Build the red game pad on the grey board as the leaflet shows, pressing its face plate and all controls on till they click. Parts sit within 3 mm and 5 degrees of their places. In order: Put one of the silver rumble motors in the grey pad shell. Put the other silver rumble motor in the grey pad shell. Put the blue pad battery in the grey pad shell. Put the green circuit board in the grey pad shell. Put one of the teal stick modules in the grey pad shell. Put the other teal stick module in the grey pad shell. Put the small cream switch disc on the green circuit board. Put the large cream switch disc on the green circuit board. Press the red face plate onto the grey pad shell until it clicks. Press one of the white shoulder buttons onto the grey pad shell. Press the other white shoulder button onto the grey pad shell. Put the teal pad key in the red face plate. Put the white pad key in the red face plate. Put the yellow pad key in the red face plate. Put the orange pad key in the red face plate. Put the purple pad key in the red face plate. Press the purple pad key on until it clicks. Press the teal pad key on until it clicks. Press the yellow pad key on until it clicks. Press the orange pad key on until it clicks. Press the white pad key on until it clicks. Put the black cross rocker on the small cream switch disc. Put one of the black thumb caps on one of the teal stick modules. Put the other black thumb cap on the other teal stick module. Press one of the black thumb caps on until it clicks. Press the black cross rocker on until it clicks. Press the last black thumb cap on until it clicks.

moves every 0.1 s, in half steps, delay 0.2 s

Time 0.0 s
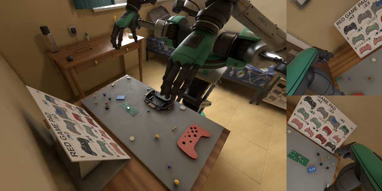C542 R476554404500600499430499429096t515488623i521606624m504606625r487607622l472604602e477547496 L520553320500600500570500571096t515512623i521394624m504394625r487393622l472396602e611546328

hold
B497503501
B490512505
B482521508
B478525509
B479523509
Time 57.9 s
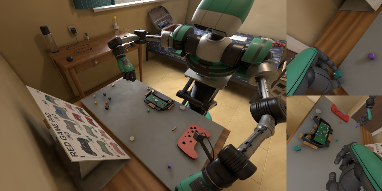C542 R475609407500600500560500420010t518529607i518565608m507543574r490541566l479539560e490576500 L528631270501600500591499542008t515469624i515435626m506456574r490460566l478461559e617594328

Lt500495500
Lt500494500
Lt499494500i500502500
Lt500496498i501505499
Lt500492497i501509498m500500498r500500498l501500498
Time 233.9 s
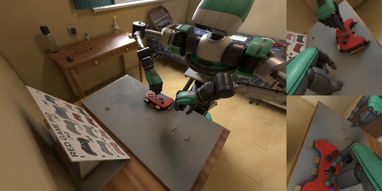C542 R513618389500600501551500414005t515533624i515562624m507545563r490543555l478542551e488562491 L540609344500600499583500444017t515475624i516430625m506456574r490459566l479460560e640575322

R498506502
R500508502
R500506502
hold
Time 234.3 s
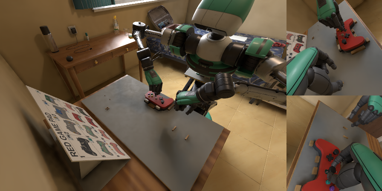C542 R513619389500600501551500414005t515533624i515562624m507545563r490543555l478542551e488563491 L540609344500600499583500444017t515475624i516430625m506456574r490459566l479460560e640575322

hold
R500500500
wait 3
R502500500
R502502500t500510497
R500504500
R500504500
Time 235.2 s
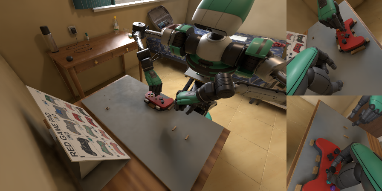C542 R513619389500600500551500414005t515533624i515562624m507545563r490543555l478542551e488563491 L540609344500600499583500444017t515475624i516430625m506456574r490459566l479460560e640575322

R500504500
hold
hold
hold
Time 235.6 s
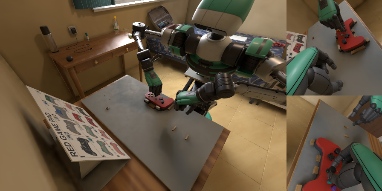C542 R513620389500600501551500414005t515534624i515563624m507545563r490543555l478542551e488563491 L540609344500600499583500444017t515475624i516430625m506456574r490459566l479460560e640575322

R502504500
R500506500
R500504500
hold
hold
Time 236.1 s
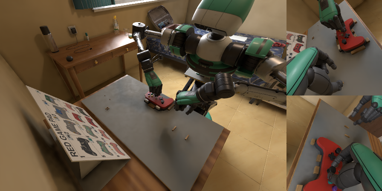C542 R513621389500600501551500414005t515534624i515563624m507545563r490543555l478542551e488564491 L540609344500600499583500444017t515475624i516430625m506456574r490459566l479460560e640575322

Rt501507498i501493499
Rt500502499i500498499
Rt500499500i500501500
Rt500499500
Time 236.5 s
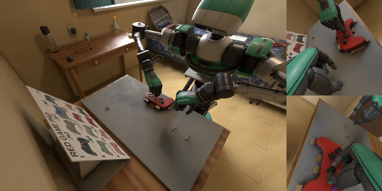C542 R513622389500600501551500414005t515534624i515563625m507545563r490543555l478542551e488564491 L540609344500600499583500444017t515475624i516430625m506456574r490459566l479460560e640575322

Rt500499500i500501500
Rt500499500
hold
R500496500
R500490500
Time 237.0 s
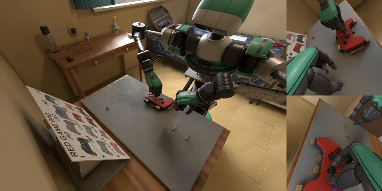C542 R513622389500600501551500414008t514531624i515565625m507545563r490543555l478542551e488564491 L540609344500600499583500444017t515475624i516430625m506456574r490459566l479460560e640575322

R500484500
R502482502
R502488502
R500494500
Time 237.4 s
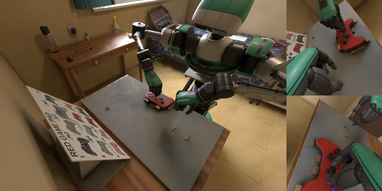C542 R513620389500600501551500414008t514531624i515565625m507545563r490543555l478542551e488563491 L540609344500600499583500444017t515475624i516430625m506456574r490459566l479460560e640575322

hold
R500500500
hold
hold
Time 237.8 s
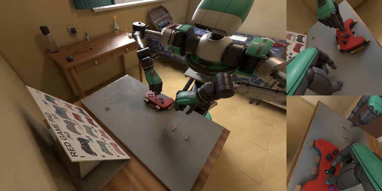C542 R513618389500600501551500414008t514531624i515565625m507545563r490543555l478542551e488563491 L540609344500600499583500444017t515475624i516430625m506456574r490459566l479460560e640575322

R500496500500524500500i500501501m500499508r500497507l501498506
R500492500500548500500t501504501i500498501m500499512r500497511l501497509
R502492500500556500500e510486519
R502494500500556500500i500495500
R502496500500558500500t500506500i500494500r500500501
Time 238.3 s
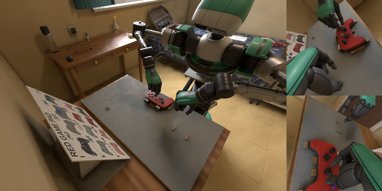C542 R513617389500600501530500404006t515533625i515565626m507543572r490540564l479539558e489563494 L540609344500600499583500444017t515475624i516430625m506456574r490459566l479460560e640575322

R500496500500558500500t500506500i501494500
R500498500500558500500t500506500i501494500
R502500500500558502500t500505500i501494500
R502502498500558502500i501494500e495474463
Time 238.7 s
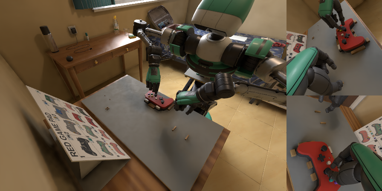C542 R513617389500600500492500400000t515538625i516559626m507544575r490540566l479539560e489560495 L540609344500600499583500444017t515475624i516430625m506456574r490459566l479460560e640575322

R500502498500558500500t500503499i500497499
R500504500500558500500t500508497i501492497m500500497r500500498l500501498
R502506500502554500500t500506498i500494498r500500497l500500497
R502504498502534500500i501495498m500500497r500500497
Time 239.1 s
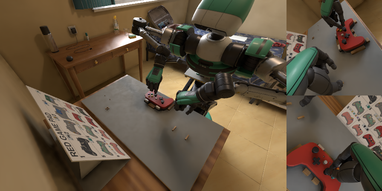C542 R512617389500600500446499416000t515542625i516554626m507544575r490540566l479539560e488556488 L540609344500600499583500444017t515475624i516430625m506456574r490459566l479460560e640575322

Rm500500497r500500497l500500497
Rm500500497r500501498
R500498502i501495499r500501498l500501498
Ri501495499e502494502
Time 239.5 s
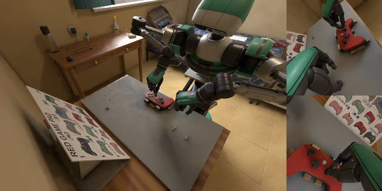C542 R513618389499600500430500429000t515542625i516554625m507544570r490540562l479539556e488553480 L540609344500600499583500444017t515475624i516430625m506456574r490459566l479460560e640575322

R502500502m500500499
R501504504
R501512504
R501520504t501504498i501496498
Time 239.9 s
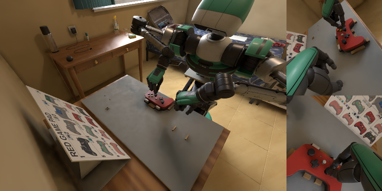C542 R513618389499600500430500429000t515543625i517554626m507544569r490541561l478540555e488552480 L540609344500600499583500444017t515475624i516430625m506456574r490459566l479460560e640575322

R502522502
R501526504t501506498i501494498
R501526504m500500499r500501499
R501524504t500507498l500501499
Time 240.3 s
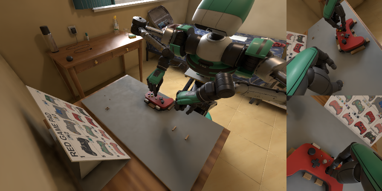C542 R512620389498600499430498429000t515542624i517554626m507544568r490541561l478540555e488553480 L540609344500600499583500444017t515475624i516430625m506456574r490459566l479460560e640575322

R501512504r500501498
R501498504t501508498i501494498m500500499
R501492504502498498500t501507498
R504488501
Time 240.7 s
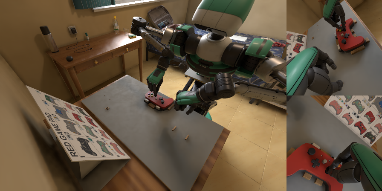C542 R512619389499600499430498429000t515543624i517553626m507544567r490542560l478541554e488553480 L540609344500600499583500444017t515475624i516430625m506456574r490459566l479460560e640575322

R514488488500500500500i500493498e503480480
R525492475e504472456
R530496468
R528500467
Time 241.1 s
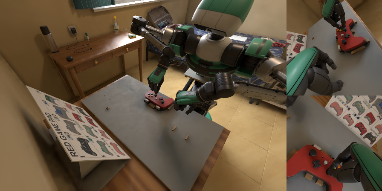C542 R514617388499600500430499428000t515543625i517554626m507544567r490542559l478541554e488552479 L540609344500600499583499444017t515475624i516430625m506456574r490459566l479460560e640575322

R521510481
R509518491t501505498i501495498l501500500
R502522498m500500501r500499501
R500524500t501505498
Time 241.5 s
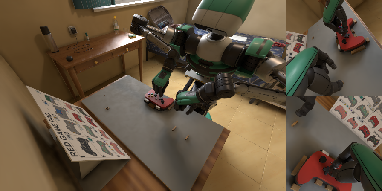C542 R519618382499600500430499428000t515543625i516553626m507544567r490542559l478541554e489549469 L540609344500600499583500444017t515475624i516430625m506456574r490459566l479460560e640575322

R502522502t501505498l500499501
R502528502t501507498i501495498
R502528502m500500499l500500499
R500526502i501494498r499501499l500501499
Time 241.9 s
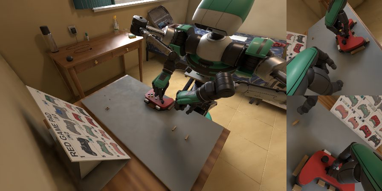C542 R520621382499600499430498428000t514542624i516553625m507544567r490541560l479541554e488550467 L540609344500600499583500444017t515475624i516430625m506456574r490459566l479460560e640575322

R500514502t501507498
R500500502e504494499
R500488502e503488506
R502478498e503488504
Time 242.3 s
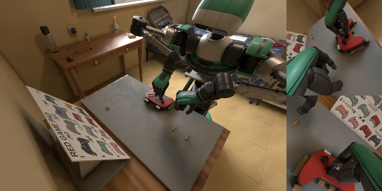C542 R520621382499600499430499429000t514543624i516553626m507544567r490542559l478541554e488550467 L540609344500600499583500444017t515475624i516430625m506456574r490459566l479460560e640575322

R504478486e506488489
R505490474e506490472
R506496467
R506500469
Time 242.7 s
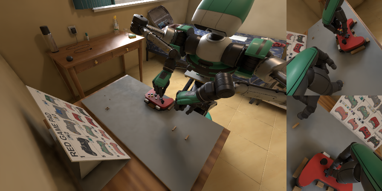C542 R520618381499600500430499428000t514543624i516554626m507544567r490542559l478541554e489548467 L540609344500600499583500444017t515475624i516430625m506456574r490459566l479460560e640575322

R505504480
R501508490
R500514498t501505499i501495499
R502520500m500500501r500500501l501499501
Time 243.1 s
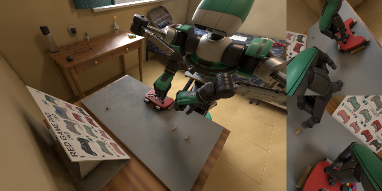C542 R521618375499600500430499428000t514543624i516554626m507544567r490542559l478541554e490547460 L540609344500600499583500444017t515475624i516430625m506456574r490459566l479460560e640575322

R502522502t501504498
R501526504t501506498i501494498
R499528504
R499524504t501507498i501494498m500500499r500500499l500500499
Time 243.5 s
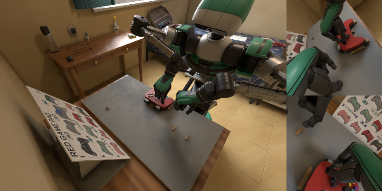C542 R521619374499600498430498428000t514542624i517553626m507544567r490542560l479540554e490548459 L540609344500600499583500444017t515475624i516430625m506456574r490459566l479460560e640575322

R499512504t502508498
R501498504
R502492502t501507498e504488503
R500488502
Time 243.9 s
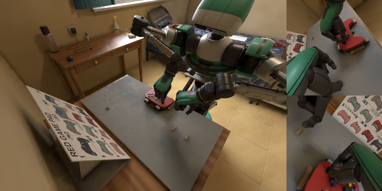C542 R521619374499600499430498428000t514542625i517553626m507544567r490542559l478540554e490548459 L540609344500600499583500444017t515475624i516430625m506456574r490459566l479460560e640575322

Rl501501500
hold
R500498500
hold
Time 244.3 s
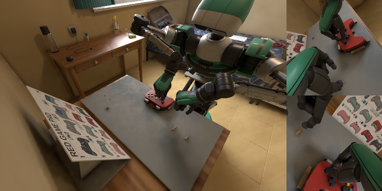C542 R521618374499600500430499428000t514543625i517553626m507544567r490542559l479541553e490547460 L540609344500600499583500444017t515475624i516430625m506456574r490459566l479460560e640575322

R500498502500498500500i501494498
R493490507500484500500t501500499i500500499m500500502r500500501l501500501
R482482514500466500500t501486500i499513500m500500505r500499504l500500502
R466478526500452500500t500477500i498520500m500500506r500500504l501498504
R449480538500442498500t500479500i498519500m500500506r500500504
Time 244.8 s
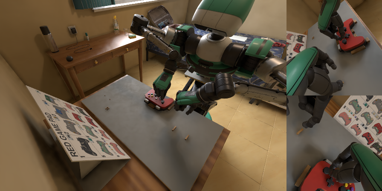C542 R521617375499600500434499425000t514542625i517553626m507544567r490542559l479541554e490547462 L540609344500600500583500444017t515475624i516430625m506456574r490459566l479460560e640575322

R436482546500438498500m500500502r500500502l500499504
R429484551498436500500m499500502r500500502l500500502
R424486555498436500500i500501500
R422490556500438500500r500499501l500500501e521534569
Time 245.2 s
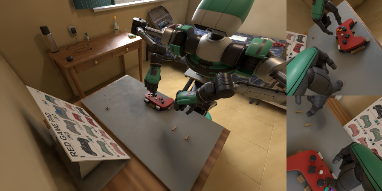C542 R509612384500600501475501403023t515520624i515574626m507544574r490541564l479539558e488555485 L540609344500600499583500444017t515475624i516430625m506456574r490459566l479460560e640575322

R418492558502438502500r500499501
R413492561500436502500
R420496560500438500500
R429496553502446500500
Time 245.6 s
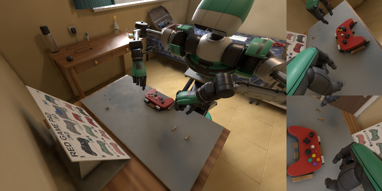C542 R491610396500600500522500402025t515519624i515574626m506544575r490540566l478539560e492564502 L540609344500600499583500444017t515475624i516430625m506456574r490459566l479460560e640575322

R444498539502458500500
R462498527502470500500
R480500516502482500500
R493500507
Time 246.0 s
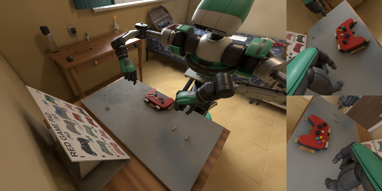C542 R477609406501600499555499416025t515519624i515574626m506544575r490540566l478539560e492567503 L540609344500600499583500444017t515475624i516430625m506456574r490459566l479460560e640575322

hold
hold
hold
hold
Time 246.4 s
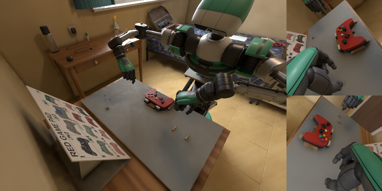C542 R475609408501600500559499419025t515519624i515574626m506544575r490540566l478539560e491567502 L540609344500600499583500444017t515475624i516430625m506456574r490459566l479460560e640575322

hold
hold
hold
hold
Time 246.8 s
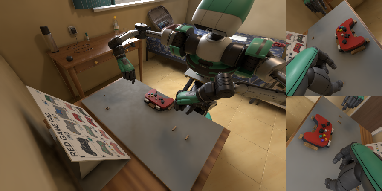C542 R475609408501600500559500419025t515519624i515574626m506544575r490540566l478539560e491566501 L540609344500600499583500444017t515475624i516430625m506456574r490459566l479460560e640575322

hold
hold
hold
hold
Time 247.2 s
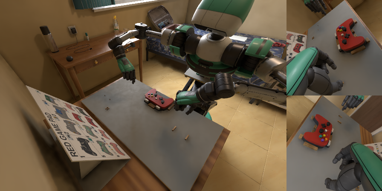C542 R475609408501600500559500419025t515519624i515574626m506544575r490540566l478539560e491566501 L540609344500600499583500444017t515475624i516430625m506456574r490459566l479460560e640575322

done
